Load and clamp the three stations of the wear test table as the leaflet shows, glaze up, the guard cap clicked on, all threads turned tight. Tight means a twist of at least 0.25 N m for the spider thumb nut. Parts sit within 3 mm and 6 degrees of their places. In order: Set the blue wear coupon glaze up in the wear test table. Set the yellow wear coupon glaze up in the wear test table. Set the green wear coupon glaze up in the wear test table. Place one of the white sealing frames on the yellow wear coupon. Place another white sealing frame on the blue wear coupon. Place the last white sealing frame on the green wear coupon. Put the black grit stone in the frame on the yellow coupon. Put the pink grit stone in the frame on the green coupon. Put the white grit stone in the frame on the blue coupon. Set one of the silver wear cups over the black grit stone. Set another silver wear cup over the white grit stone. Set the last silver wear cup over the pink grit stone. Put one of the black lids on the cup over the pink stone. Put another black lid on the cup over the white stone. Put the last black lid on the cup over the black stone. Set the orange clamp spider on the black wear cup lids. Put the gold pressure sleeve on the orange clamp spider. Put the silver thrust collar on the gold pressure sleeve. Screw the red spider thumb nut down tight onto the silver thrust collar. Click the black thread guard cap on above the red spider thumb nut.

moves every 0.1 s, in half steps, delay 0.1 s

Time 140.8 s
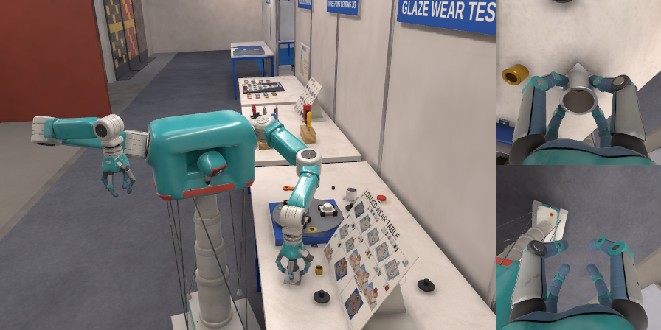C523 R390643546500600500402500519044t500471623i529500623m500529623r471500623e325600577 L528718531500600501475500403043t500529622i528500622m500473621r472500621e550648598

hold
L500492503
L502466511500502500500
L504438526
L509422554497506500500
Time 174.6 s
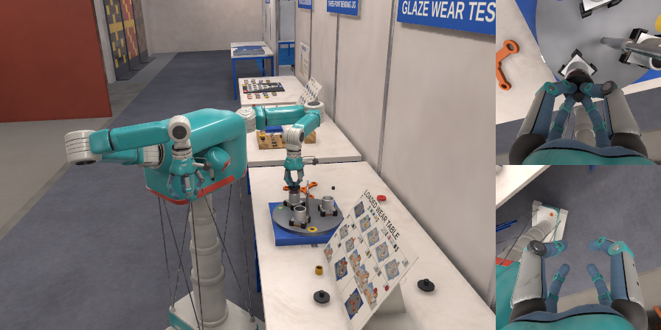C523 R445643536500600500406500467044t500471623i529500623m500529623r471500623e374600529 L540687637500600500550500413011t500513621i512500621m500488620r488500621e569629703

L500498502
hold
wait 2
L499506504
L499512506
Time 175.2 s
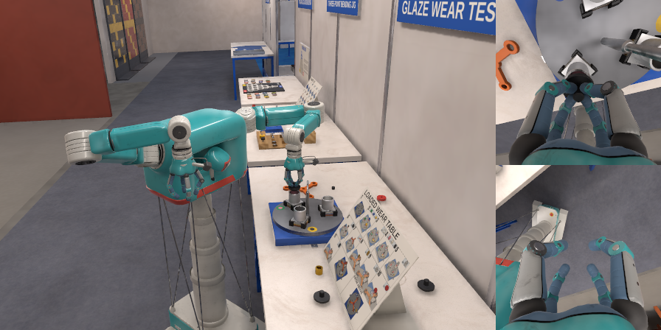C523 R445643536500600500406500467044t500471623i529500623m500529623r471500623e374600529 L540687637500600500550500413011t500513621i512500621m500488620r488500621e569629703

L499512504
L500510502
L500508500
L498508500
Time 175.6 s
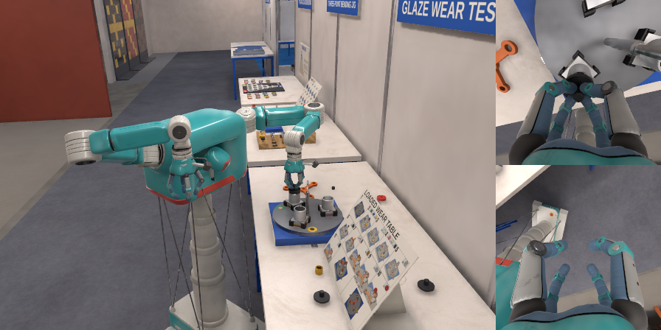C523 R445643536500600500406500467044t500471623i529500623m500529623r471500623e374600529 L540690638500600500550500413011t500513621i512500621m500488620r488500621e569630704

L498508500
L498506500
L498502500
hold
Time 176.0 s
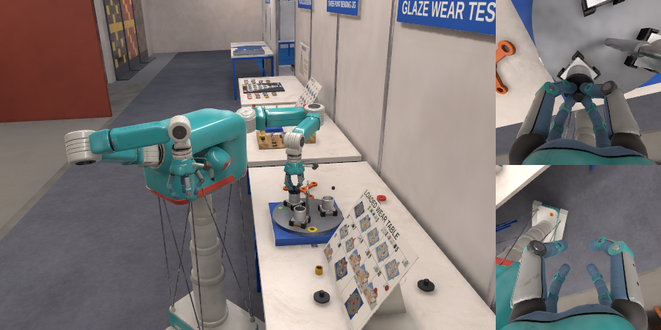C523 R445643536500600500406500467044t500471623i529500623m500529623r471500623e374600529 L540692638500600500550500413011t500512621i512500621m500488620r488500621e569631704

hold
Lt500496498i493500496m500507497r507500496
Lt500499500i499500500m500501500r501500500
Lt500502500i501500500m500499500r499500500
Lt500503500i502500500m500497500r497500500
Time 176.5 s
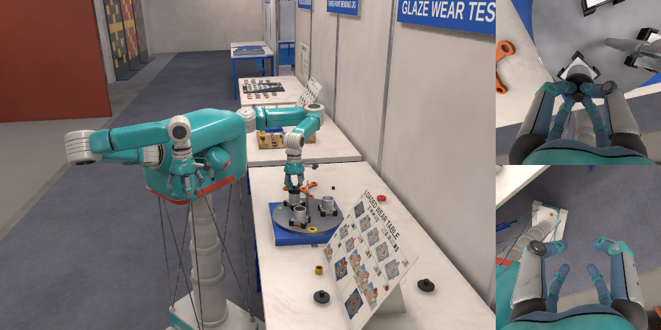C523 R445643536500600500406500467044t500471623i529500623m500529623r471500623e374600529 L540692638500600500550500413012t500513621i513500621m500488621r488500621e569631704

Li502500500
hold
Lt500502500i502500500
hold
L500484502
L500458502
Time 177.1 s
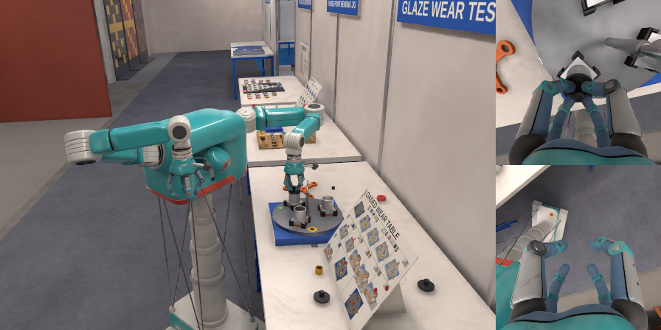C523 R445643536500600500406500467044t500471623i529500623m500529623r471500623e374600529 L540692638500600500550500413018t500516621i515500621m500485621r485500621e569631704

L498440500t500502501i502500501m500498501r497500501
L498440500i503500501m500496501r496500501
L498456500t500503502i504500502m500496502r496500502
Li503500501m500496501
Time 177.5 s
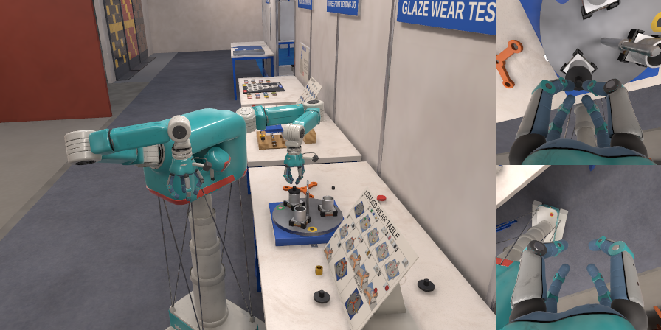C523 R445643536500600500406500467044t500471623i529500623m500529623r471500623e374600529 L540682638500600500550500413021t500518622i517500622m500484622r483500622e569626704

L500494502r498500501
hold
hold
L498498500r499500500 B501500498
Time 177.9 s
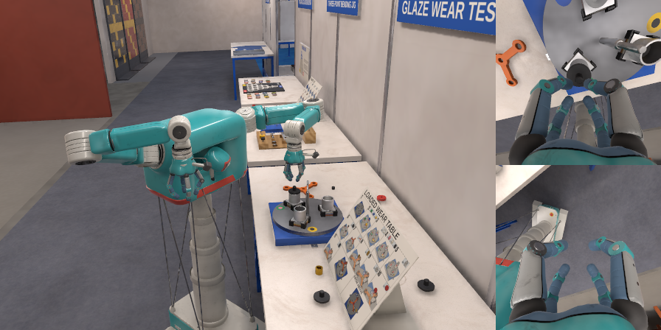C523 R445643536500600500406500467044t500471623i529500623m500529623r471500623e374600529 L540680638500600500550500413027t500520623i520500623m500480623r480500623e569625705

B502500492
B504500483
B507500472
B509499464
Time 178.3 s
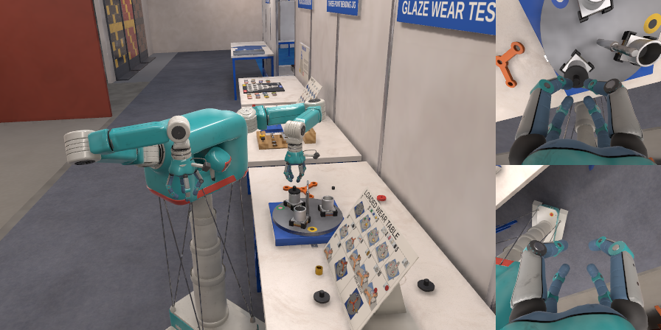C523 R444643535500600500405500469044t500471623i529500623m500529623r471500623e372600530 L541680635500600500548500412027t500520623i520500623m500480623r479500623e571625701

R498498499 L499498498 B511497457
B513496451
R498498501 L499498498 B515495447
B517493445
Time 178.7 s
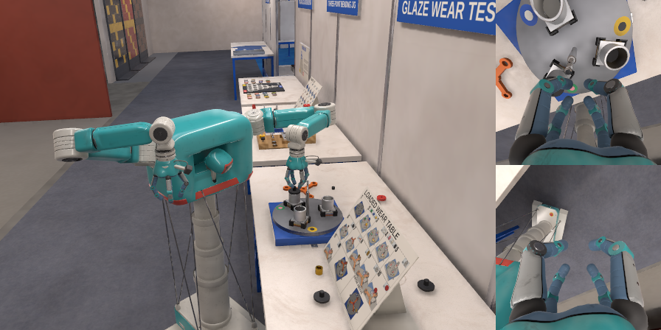C523 R431643533500600500402500482044t500471623i529500623m500529623r471500623e360600538 L541680618500600500536500407027t500520623i520500623m500480623r479500623e580625680

Li502500501m500500501 B519491443
B520490443
B520489443
B520486441
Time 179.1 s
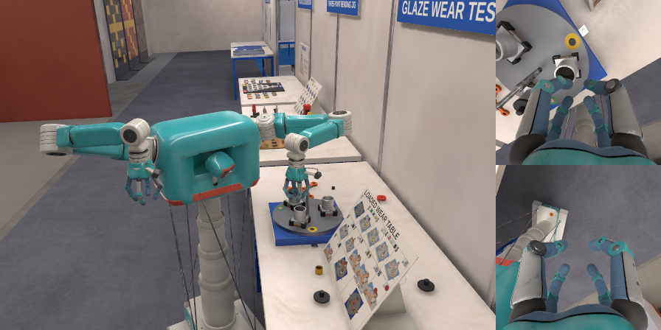C523 R411643531500600500400500504044t500471623i529500623m500529623r471500623e343600552 L537680591500600500515500401027t500520623i520500623m500479623r479500623e589625643

R498498501 B520484441
B520481439
B520479438
L499498501 B520477441
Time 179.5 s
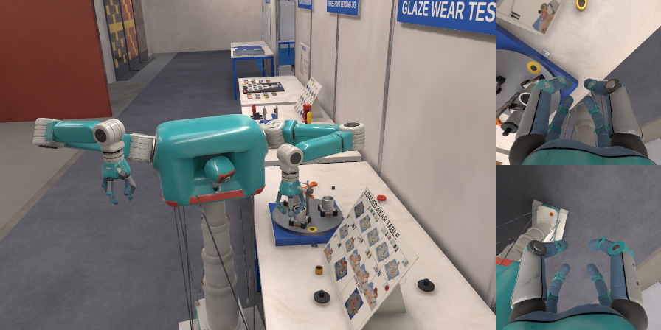C523 R391643534500600500404500528044t500471623i529500623m500529623r471500623e329600571 L528680562500600500491500400027t500520623i521500623m500480624r479500623e590625600

R500498500 B518475444
B517472446
B516470452
B515468458
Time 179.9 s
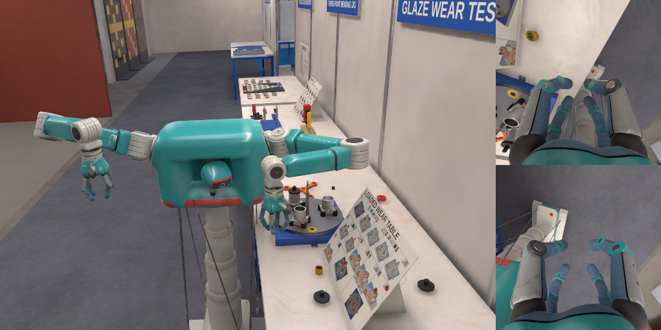C523 R373643541500600500413500549044t500471623i529500623m500529623r471500623e321600591 L512680537500600500468500405027t500520623i521500623m500480624r479500623e581625559

B514466463
B513464469
B513462477
B512461485
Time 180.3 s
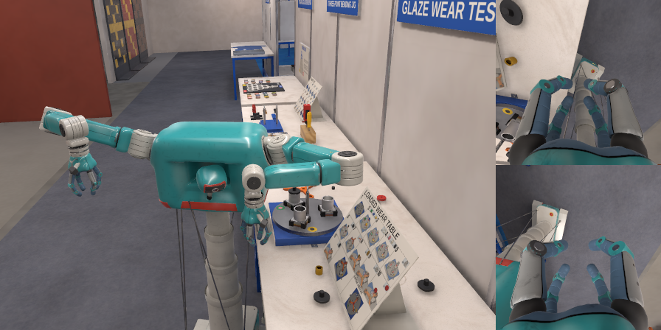C523 R360643550500600500423500564044t500471623i529500623m500529623r471500623e319600608 L497680521500600500452500412027t500520623i521500623m500480624r479500623e569625531

R500498500 B511459492
B510459500
R502496501 L501496502 B508458510
R502496500
